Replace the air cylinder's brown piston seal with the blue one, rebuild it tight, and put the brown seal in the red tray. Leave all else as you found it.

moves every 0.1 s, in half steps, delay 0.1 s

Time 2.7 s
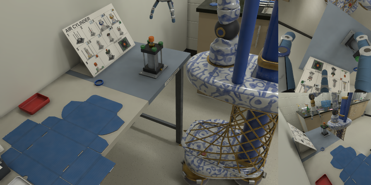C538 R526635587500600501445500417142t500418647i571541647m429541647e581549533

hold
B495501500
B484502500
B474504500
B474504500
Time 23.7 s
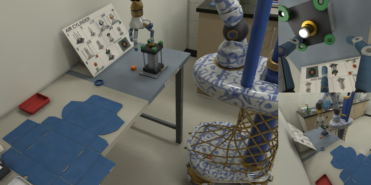C538 R488651546500600500403500477115t500432646i555532647m445532647e562559534

R461500506t500511502
R493500458t500508501
R530498441t500502500
R553500446
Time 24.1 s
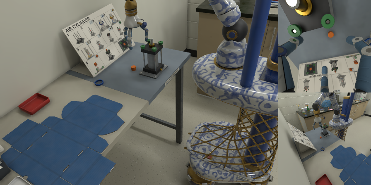C538 R481651549499600500403499477109t500441647i555532647m445532647e557562536

R540500492t500489499
R509500541t500492499
R471502560t500498500
R449500555
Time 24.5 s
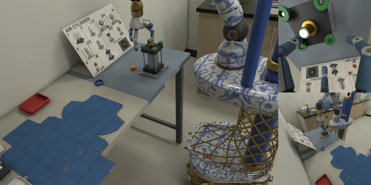C538 R488651546500600500403500477114t500432646i555532647m445532647e562559534

R460500508t500511502e473520516
R492500457
R530498441t500502500
R553500446t500496500
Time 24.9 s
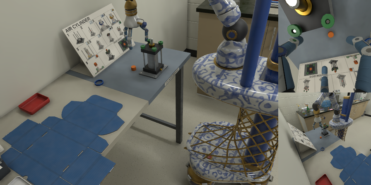C538 R481651547499600500403499477107t500443647i555532647m445532647e559561535

R542502493t500489499
R508500543
R470500559t500498500
R450498553t500504501
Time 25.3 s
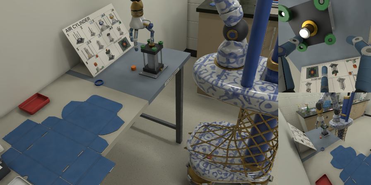C538 R487651548500600500403500478117t500428645i555532647m445532647e560560536

R461500506t500511502
R492502457t500508501
R530498441t500502500
R553500446
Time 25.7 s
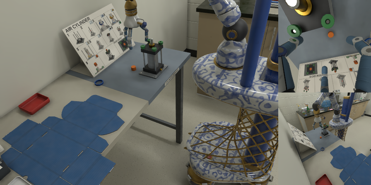C538 R481651547499600500403499477107t500443647i555532647m445532647e559561535

R541500495t500489499
R509500541t500492499
R471502553t500498500
R450500549
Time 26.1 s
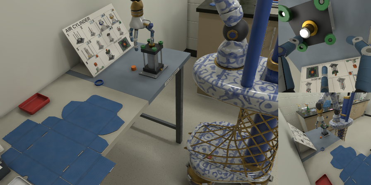C538 R488651546500600500403500477115t500432646i555532647m445532647e562559535

R458500528t500511502
Rt500512502
Rt500503500
hold
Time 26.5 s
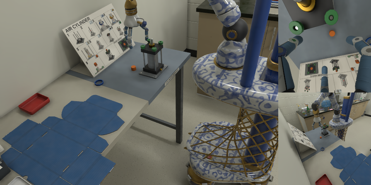C538 R481652553500600500403500477112t500436647i555532647m445532647e556563538

R499500497t500498500
R502498478
R508498458
R528500452
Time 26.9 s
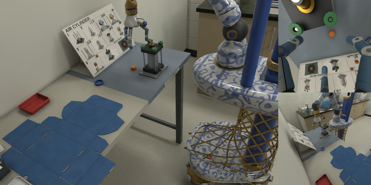C538 R481651550499600500403499477110t500438647i555532647m445532647e557562537

R545502451
R522500469t500489499
R479500484t500492499
R450502485t500498500
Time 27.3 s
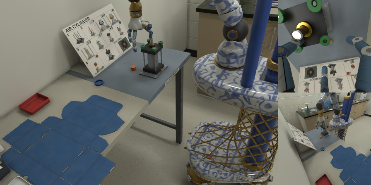C538 R485651542499600500403499477112t500435647i555532647m445532647e559560533

R443500485t500501500
R449498487500500500500
R456500487
R476500471
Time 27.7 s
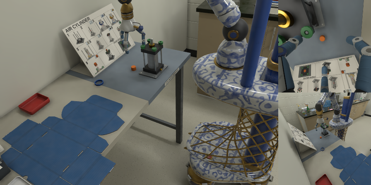C538 R474651539500600500403500477112t500435647i555532647m445532647e550566534

R498500454
R530498445
R553500446
R544500495t500490499
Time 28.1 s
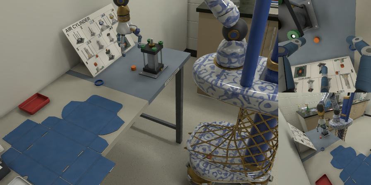C538 R473651531500600500403500476106t500444647i555532647m445532647e551565531

R510498544
R470502562t500499500
R450500553t500504501
R461500506t500511502
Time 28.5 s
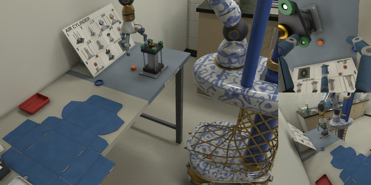C538 R475651537500600500403500478118t500428645i555532647m445532647e551565534

R492500457
R530498438t500502500
R553500446t500495500
R541500495t500489499
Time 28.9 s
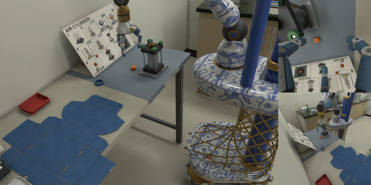C538 R475651529500600500403500477106t500445647i555532647m445532647e554562530

R508498543
R470502559t500499500
R450500553
R461500506t500511502
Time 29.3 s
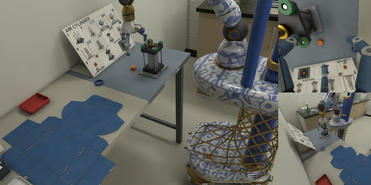C538 R475651537500600500402500478118t500427645i555532647m445532647e551565533

R492500457t500509501
R530498441t500502500
R552500448
R541500495t500489499
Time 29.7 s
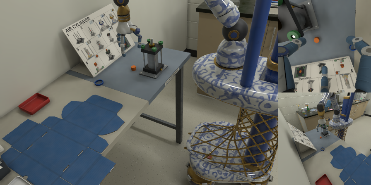C538 R473651531500600500403500477106t500446647i555532647m445532647e551564531

R509500541
R470502559t500498500
R450500553
R460500508t500511502
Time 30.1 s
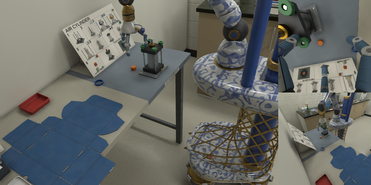C538 R475651537500600500402500478118t500427645i555532647m445532647e551565533

R492500457t500508501
R530498441t500502500
R553500446
R541500495t500489500
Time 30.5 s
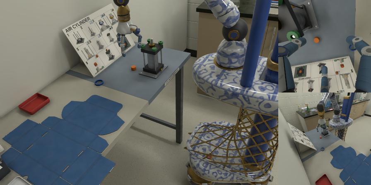C538 R475651529500600500403500477106t500445647i555532647m445532647e554562529

R508500543t500492499
R472502556t500498500
R451500547
R458500528t500511502
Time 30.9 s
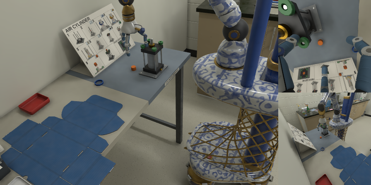C538 R477651535500600500402500478118t500426645i555532647m445532647e553563532

Rt500511501
Rt500503500
hold
R499500497t500498500
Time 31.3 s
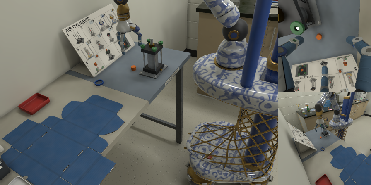C538 R472651538500600500403500477111t500438647i555532647m445532647e550566533

R501498477
R506498457
R530500445
R552502448
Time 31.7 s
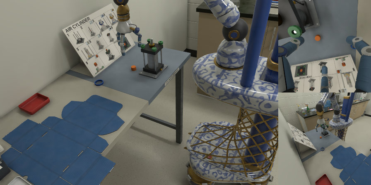C538 R472651533499600500403499476107t500443647i555532647m445532647e551564530

R544500495t500489499
R508498543
R470500559t500499500
R449500551
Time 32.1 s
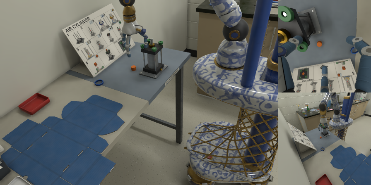C538 R478651534500600500403500478117t500429645i555532647m445532647e553563532

R460500508t500511502
R492502460t500507501
R530498445t500502500
R552500452t500495500
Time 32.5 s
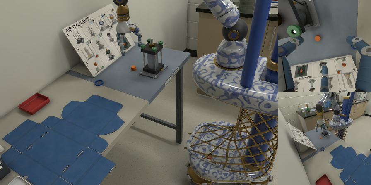C538 R472651533500600500403500477107t500443647i555532647m445532647e551564530

R554500478t500490499
R543498499t500492499
R533500507t500498500
R532500501
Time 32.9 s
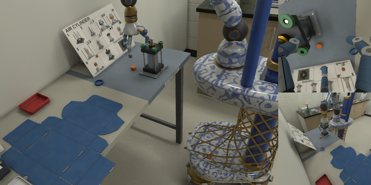C538 R483651529499600500403499477113t500435646i555532647m445532647e559559528

R522500481t500501500
R515498457t500501500
R529500447
R553502443
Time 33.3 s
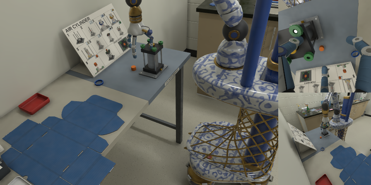C538 R486651526499600500403499476109t500440647i555532647m445532647e562557527

R542500493t500489499
R510498544
R470500559t500499500
R449500551
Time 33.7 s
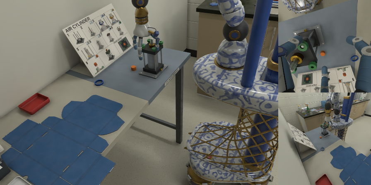C538 R492651525500600500403500477116t500429645i555532647m445532647e565556526

R461500506t500510502
R492500460t500508501
R530498441t500502500
R551502445
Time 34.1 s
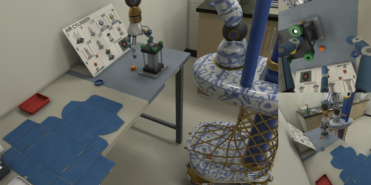C538 R486651526500600500403500477108t500441647i555532647m445532647e561558527

R539502494t500488499
R508500543t500491499
R470500559t500498500
R448498552
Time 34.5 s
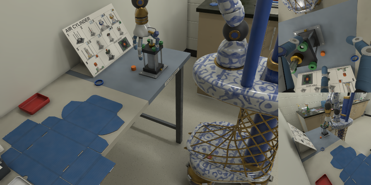C538 R492652525500600500403500478116t500429645i555532647m445532647e565556526

R461500506t500510502
R493500458t500507501
R530498441t500502500
R553502446t500495500
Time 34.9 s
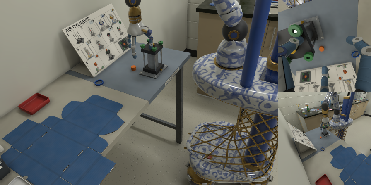C538 R487651524500600500403500477107t500444647i555532647m445532647e563557525

R542502493t500488499
R509500541t500490499
R470500559t500498500
R449498551
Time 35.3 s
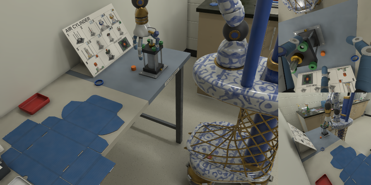C538 R493652523500600500403500477115t500432646i555532647m445532647e566555525

R461500506t500510502
R492500460t500507501
R530498441t500502500
R553502446
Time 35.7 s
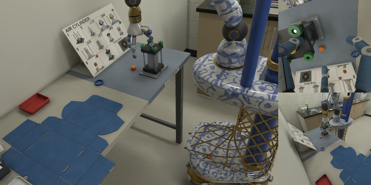C538 R486651526500600500403500477109t500441647i555532647m445532647e561558527

R542502493t500488499
R509500541t500490499
R473500554t500497500
R451500547t500503500
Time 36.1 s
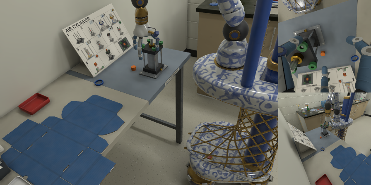C538 R492652524500600500403500478117t500429646i555532647m445532647e565556526

R461500528t500510501e472518522
R483500508t500511501
Rt500503501
hold
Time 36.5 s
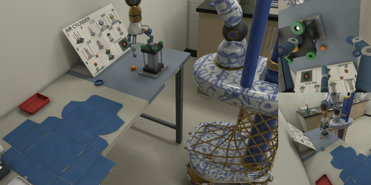C538 R486652530500600500403500477112t500436646i555532647m445532647e561558529

R499500497t500499500
R501500477t500499500
R506500457
R529500447
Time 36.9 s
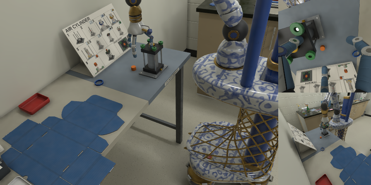C538 R486652528500600500403500477111t500437647i555532647m445532647e561558528

R552502448
R543500492t500488499
R510498544t500491499
R470500562t500498500
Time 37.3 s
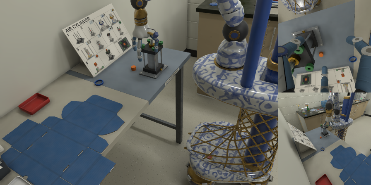C538 R493651520499600500403499477111t500437647i555532647m445532647e567555525

R449500551
R462500504t500510501
R489500462
R502498463t500502500
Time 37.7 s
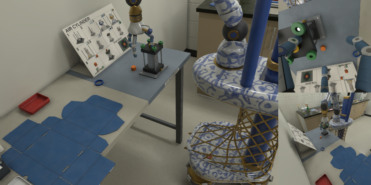C538 R486652527500600500403500477111t500437647i555532647m445532647e561558527

Rt500496500
Rt500495500
R503500499t500495500
R508500495t500499500i497499500m502499500
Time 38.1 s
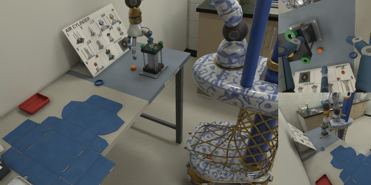C538 R486651524500600500403500477110t500440647i555532647m445532647e561558527

R528500482t500505500i493496500m507496500
R547498471500502500500t500509499i489494500m510494500
R539482480500504500500i490494500m510494500
R514466500500508500500t500503500i490494500m510494500
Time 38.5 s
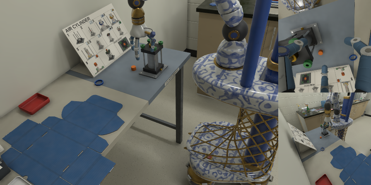C538 R491651520500600500403500477096t500447647i549529647m450529647e565556525

R499466516498520499500t500503500i490494500m510494500
R497474524498530499500t500505500i490494500m510494500
R498486529501534498500t500508500i490494500m510494500
R498494529501534498500t500512500i490494500m511494500
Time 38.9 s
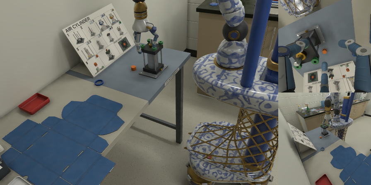C538 R493645523500600500400500494072t500453647i536521647m463521647e569554524

R496498528500534500500t500512500i490494500m511494500
R496498528500536500500t500512500i490494500m510494500
R495498530500536500500t500512500i496497500m505497500
R497500531500536500500t500505500i496498500m504498500
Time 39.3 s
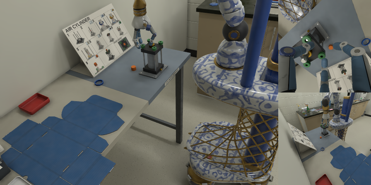C538 R492644529500600500402500517047t500466647i526515647m474515647e568554525

R498502529502534501500t500505500i498499500
R497504527502532501500t500505498i492496497m508496497
R498504522500526500500t500502500i499499500m501500500
R499504516500518500500t500501500
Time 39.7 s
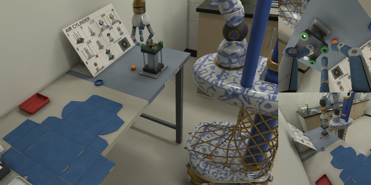C538 R491645535500600500410500544031t500475646i520512645m480511646e567555526

R499502509500510500500
hold
Rm499500500
hold
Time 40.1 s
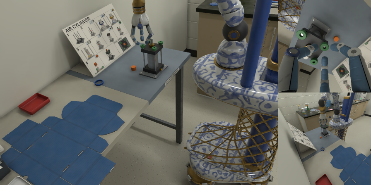C538 R491645537500600500413500550034t500475646i522512647m478513647e567555527

R501500498
R500510500
R500522500
R502528501
R503526499
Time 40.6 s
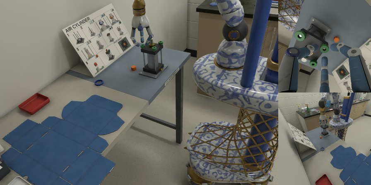C538 R491648537500600500413500550034t500475646i522512647m478513647e566556527

R500514500
R500504500
hold
hold
Rt500504500i496498500m504497500
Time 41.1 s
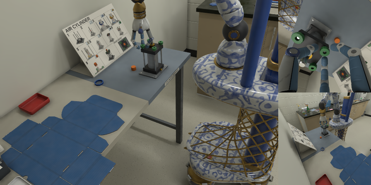C538 R491651537500600500413500550034t500475646i522512647m478513647e565556527

hold
Rt500504500i495498500m505498500
Rt500504500i495498500m505498500
Rt500504500i496497500m505498500
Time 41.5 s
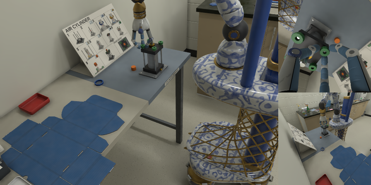C538 R491651537500600500413500550025t500479646i518510647m482510647e565556527

Rt500504500i496497500m505497500
Rt500501500i498499499m502499499
Rt500504498i494497497m506496497
Rt500507496i490494494m510494494
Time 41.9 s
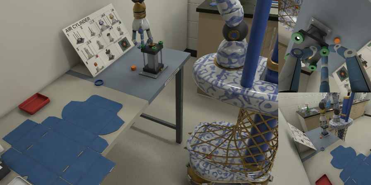C538 R491651537500600500413500550021t500481647i516509647m484509647e565556527

Rt500508496i488493494m511493494
R500494500
R500482500
R497470498i489495495
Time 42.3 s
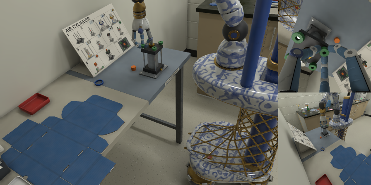C538 R491649537500600500413500550019t500482646i515508646m485508647e566556527

R491460492m511494494
R477474483
R459506472
R452544467501500498500
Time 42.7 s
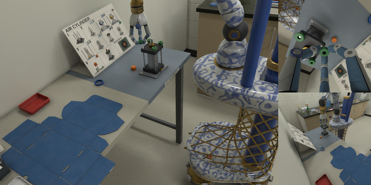C538 R486645533500600500413500550019t500482646i515509646m485508646e563557526

R459578472
R471598479
R476604482
R477606483
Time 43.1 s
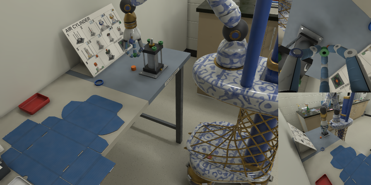C538 R479664528501600500413501550019t500482646i515509646m485508646e550565527

R479604484
R483592489
R488574493
R493552496
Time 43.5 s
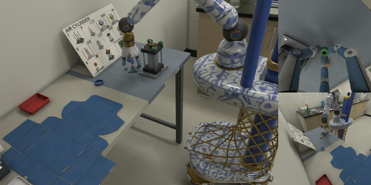C538 R475684525501600500413501550019t500482646i515509646m485508646e540574527

R499532497
R500518500
hold
hold
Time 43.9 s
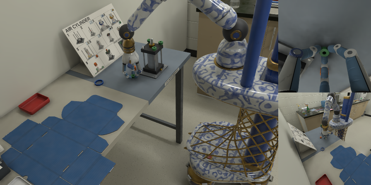C538 R474689525500600500413500550019t500482646i515509646m485508646e537576527

hold
Rt500506498i492496496m508496496
Rt500502499i497499499m503499499
Rt500499500i501500500m499500500
Rt500499500i501501500m499501500
Rt500498500i502501500m499501500
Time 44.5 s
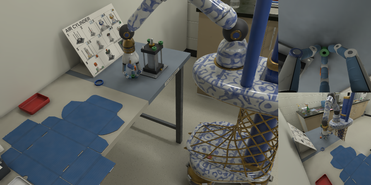C538 R474689525500600500413500550022t500480646i516509647m484509647e538576527

Rt500498500i502501500m498501500
Rt500495500i505503500m495503500
hold
hold
Ri502501500m498501500
